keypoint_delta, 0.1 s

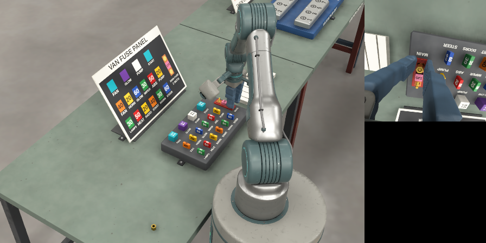R 202 1273 1517, 0 100 0, -63 0 -78, 20. Base. Camera 1346, 0 67 74, 100 0 0

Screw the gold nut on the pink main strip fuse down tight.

R506498502481501508520501491 B500500500
